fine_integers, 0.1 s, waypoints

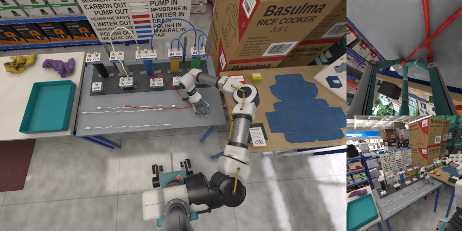R 500 -295 773, -48 -43 -77, 67 -75 0, 6, tips 0 -13 198, 3 7 196, -5 7 196. Base. Camera 157 -15 1738, 35 -5 -93, -16 -99 0
50023,-29464,77260,25636,9741,-9266,634,0,-1283,19838,293,700,19613,-489,669,19640,0,0,0

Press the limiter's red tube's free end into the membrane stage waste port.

51348,-27639,84055,26291,9001,-6820,5334,0,2403,18040,-3228,-2103,17204,3253,-1816,17226,-5,-6,-1
